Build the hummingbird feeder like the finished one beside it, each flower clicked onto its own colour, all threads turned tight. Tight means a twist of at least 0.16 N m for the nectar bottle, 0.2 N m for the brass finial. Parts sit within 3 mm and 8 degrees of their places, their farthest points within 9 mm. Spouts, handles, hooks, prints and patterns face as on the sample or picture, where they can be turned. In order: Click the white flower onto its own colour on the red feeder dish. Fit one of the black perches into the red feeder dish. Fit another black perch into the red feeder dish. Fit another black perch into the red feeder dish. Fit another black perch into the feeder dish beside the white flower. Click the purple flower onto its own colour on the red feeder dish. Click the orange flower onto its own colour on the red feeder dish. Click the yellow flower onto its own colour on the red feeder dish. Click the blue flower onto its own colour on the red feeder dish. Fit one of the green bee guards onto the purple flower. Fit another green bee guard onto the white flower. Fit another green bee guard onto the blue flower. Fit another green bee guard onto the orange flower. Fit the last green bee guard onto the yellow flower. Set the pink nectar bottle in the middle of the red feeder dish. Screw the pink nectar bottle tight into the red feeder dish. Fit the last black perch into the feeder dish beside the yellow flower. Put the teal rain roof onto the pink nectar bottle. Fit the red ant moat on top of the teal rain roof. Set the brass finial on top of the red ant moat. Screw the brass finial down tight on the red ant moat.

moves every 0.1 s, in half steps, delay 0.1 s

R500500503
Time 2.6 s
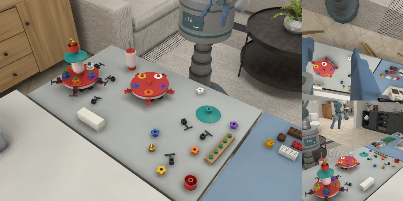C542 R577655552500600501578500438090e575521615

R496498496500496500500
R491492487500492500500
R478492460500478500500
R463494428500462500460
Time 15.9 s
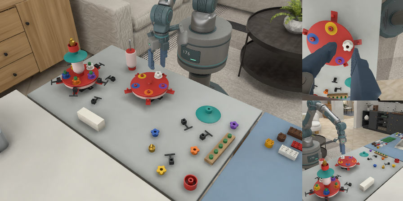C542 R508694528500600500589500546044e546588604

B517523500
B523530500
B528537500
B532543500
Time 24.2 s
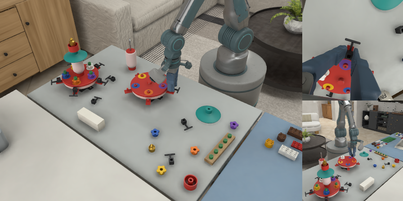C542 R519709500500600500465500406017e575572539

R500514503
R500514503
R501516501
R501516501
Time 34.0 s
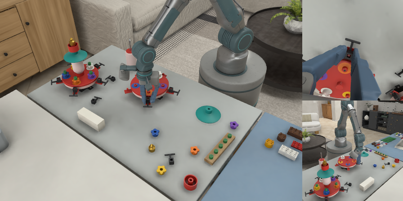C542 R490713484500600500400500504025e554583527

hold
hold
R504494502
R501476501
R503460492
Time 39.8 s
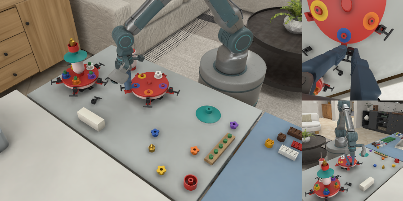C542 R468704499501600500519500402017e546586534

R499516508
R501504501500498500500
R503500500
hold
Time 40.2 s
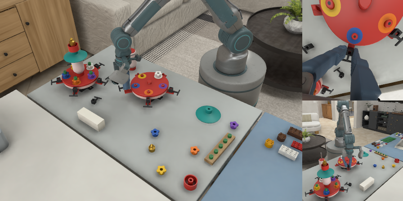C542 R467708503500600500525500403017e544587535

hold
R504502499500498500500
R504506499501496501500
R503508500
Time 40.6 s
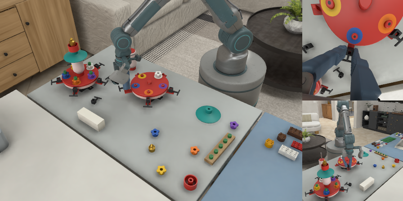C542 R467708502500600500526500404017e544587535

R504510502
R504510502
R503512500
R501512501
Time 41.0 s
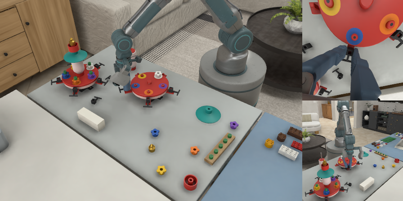C542 R467710502500600501527501404017e543588534

R501514501
R501516501
R501516501
R501516501
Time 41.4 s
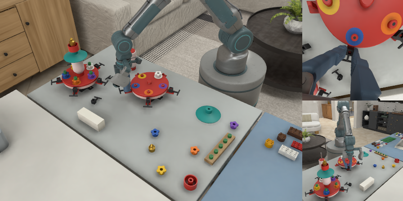C542 R467711502500600501527501404017e542589534

R503516500
R503518500
R503520500
R503524500
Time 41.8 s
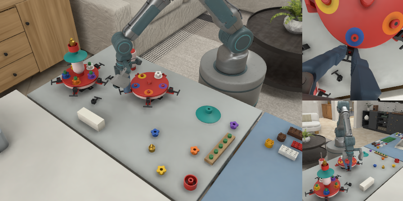C542 R467712502500600501527501404017e541589534

R503502500
hold
hold
hold
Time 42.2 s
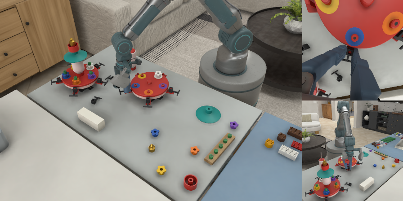C542 R467712502500600501527501404017e542589534

hold
hold
R504500502
hold
hold
hold
R504500502500500500511
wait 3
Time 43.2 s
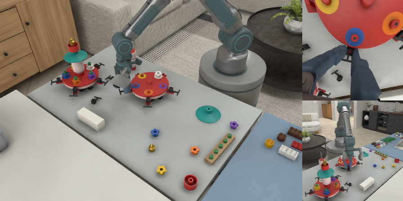C542 R467712502500600501527501404025e542589534

hold
hold
R503496500
R501482499
R497468497499496501500
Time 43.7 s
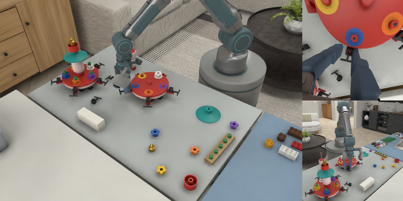C542 R467712502500600501527501404029e542589534

R485464498499488501500
R465472496500474500500
R434490492501454499500
R411508490500438500500
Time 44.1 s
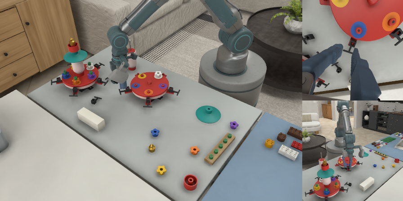C542 R461705501500600500540500409029e542588534

R403522490500430500500
R404528491500430500500
R409532490500434500500
R425532491500446503500
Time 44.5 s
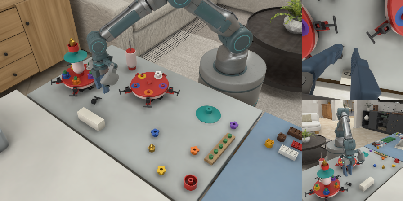C542 R440710498501600500580499440029e527602531

R452528494500464503500
R477520499500480503500
hold
hold
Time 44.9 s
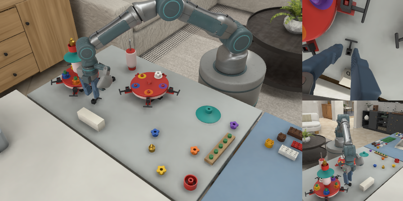C542 R430715497500600500592500461029e518614529

R504500502
hold
R504502499
R503506495500498500500
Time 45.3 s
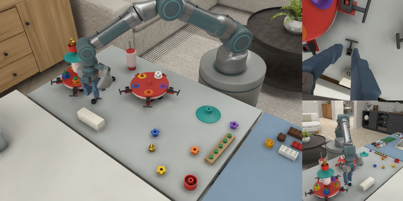C542 R430715497500600500592500460029e518614529

R503510492
R505510493500496500500
R504510496
R504516499
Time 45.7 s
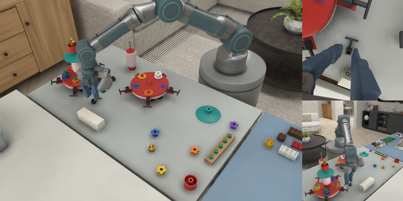C542 R430717495500600500593500462029e518616528

R504522502
R503522503
R501518501
R501512501
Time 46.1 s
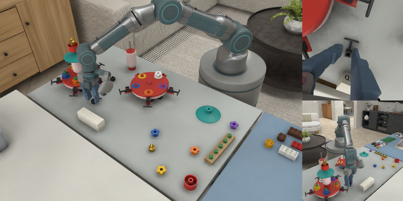C542 R430721495500600500593500462029e517617528

R501506501500500500472
hold
R503500503
hold
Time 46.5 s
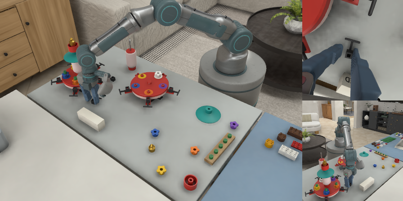C542 R429723495500600500593500462023e516619527

hold
hold
R507492502
R512476505
R528454513499502501500
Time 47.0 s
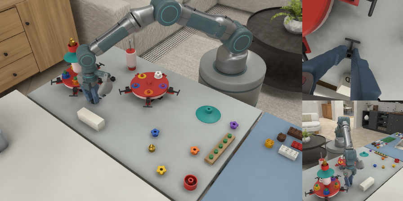C542 R429722495500600500593500462017e516618528

R557430525499506501500
R581418535500508500500
R595418541501510499500
R602426546500510497500
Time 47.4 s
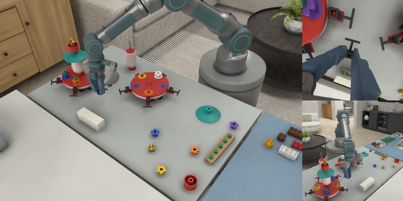C542 R440709500499600500591501459017e527603532

R606432548500510497500
R610436549500510497500
R613442552501512499500
R616448552501512499500
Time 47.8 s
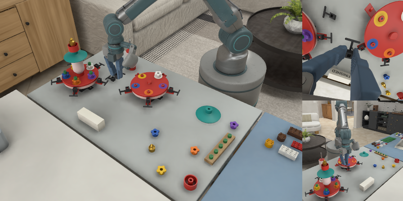C542 R462694509499600499588501452017e547584540

R619456553500512497500
R620464554500512497500
R621476556500512497500
R621498556500512497500
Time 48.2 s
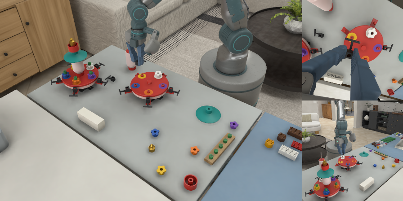C542 R486684521499600499583501444017e571572548

R613530552500512497500
R592564544501510499500
R558596526
R528604513500502497500
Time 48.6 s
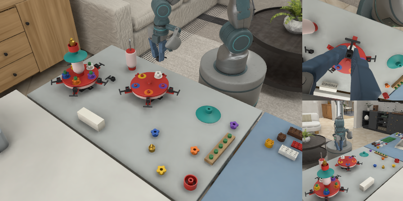C542 R509690531499600500578500438017e588569553

R511584506
R504552504
hold
R503504503
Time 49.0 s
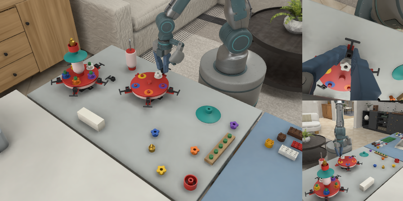C542 R512707533501600500578499437017e577571551

hold
hold
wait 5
R501502501
R501504499501502501500
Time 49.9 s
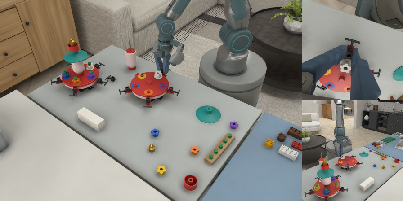C542 R512708533500600500578500437017e577571551

R503508500
R504510502
R503510503
R501512501
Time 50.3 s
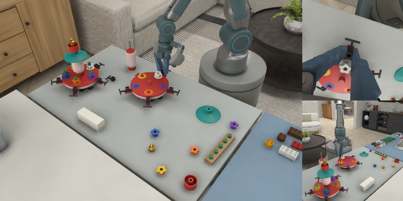C542 R512709533500600501577501436017e576571550

R501514501
R501514501
R501514501
R501516501
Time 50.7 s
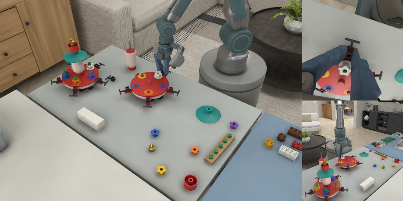C542 R512711533500600501577501436017e574571550

R500516503
R500516503
R501516501
R501520501
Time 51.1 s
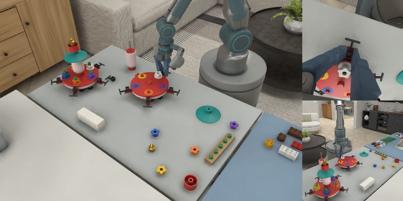C542 R512712533500600501577501436017e572572550

R501502501
hold
hold
hold
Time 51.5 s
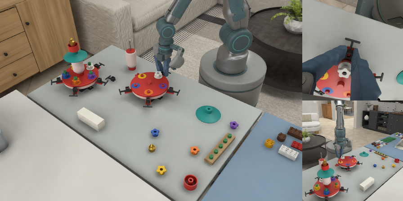C542 R512712533500600501577501436017e573572550

hold
hold
R501502501499500501511
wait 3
R503494503
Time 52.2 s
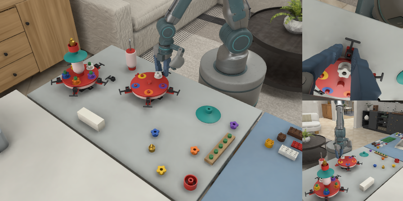C542 R512712533499600500577501436029e573572550

R504478502
R506452498
R512418492500504500500
R522402480500510500500
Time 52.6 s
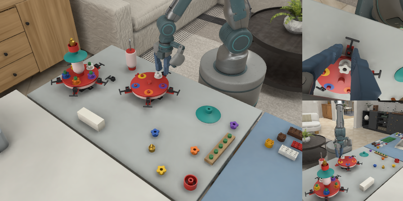C542 R513707532499600500577501436029e578570551

R543410452499520499500
R563434426499530499500
R575464410499538499500
R582490403499540499518
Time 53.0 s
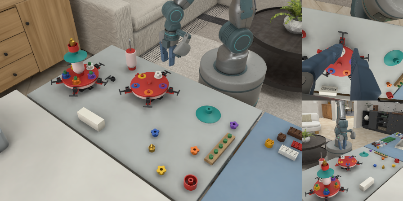C542 R521689523499600500567501426029e597568555

R584508399499542499500
R584518399497542500500
R585526400496542498500
R584532402496540498500
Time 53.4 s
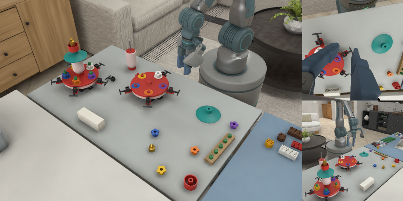C542 R538689502498600501542502409046e600568556

R583538400496540498500
R583542400496540498500
R582546403497540497500
R582548406497540497500
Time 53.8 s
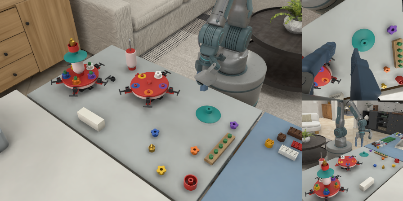C542 R554696482498600501513501401047e595568548

R581550404496540498500
R581552407496538498500
R576556411497536497500
R566554423497532497500
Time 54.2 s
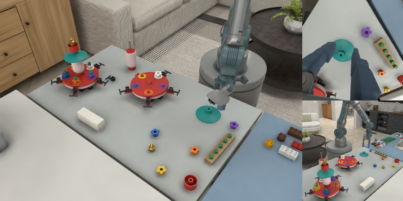C542 R571706462499600501484501401047e592572529

R547544448496522498500
R529530472497514500500
R512516489
hold
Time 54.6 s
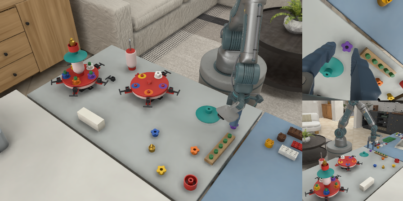C542 R581715450499600500467500405047e594576515

R503502503499500499500
hold
hold
R501508504
